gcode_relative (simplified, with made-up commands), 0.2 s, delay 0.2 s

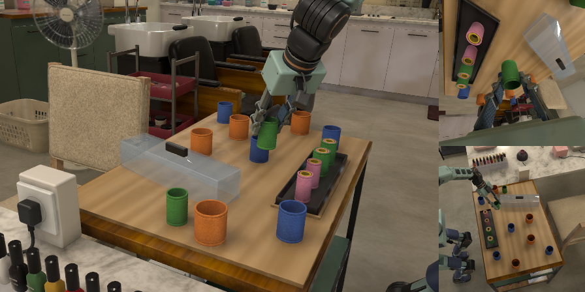R 498 88 161, 39 -37 -84, 70 72 1, 39. Base. Camera 231 885 443, 40 -84 -37, -90 -44 4

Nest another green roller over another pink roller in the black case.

G91 G1 X-33.2 Y-23.5 Z-5.7 A0.4 B0.1 C-5.2 S29.1
